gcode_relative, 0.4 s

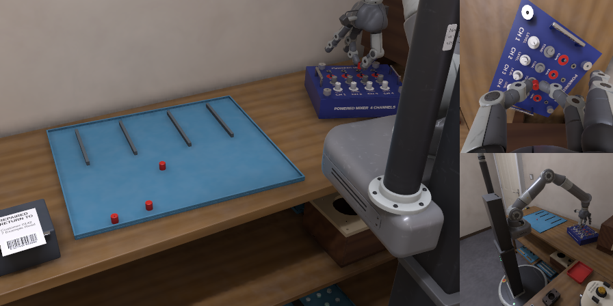R 658 -227 938, 4 1 -100, 98 18 4, 10, tips 0 -19 175, 30 108 170, 0 14 177, -30 94 176. Base. Camera -567 600 1549, 79 -28 -55, -33 -94 0

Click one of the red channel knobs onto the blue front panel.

G91 G1 X21.7 Y-68.9 Z-16.9 A-0.2 B0.2 C6.0 S0.0
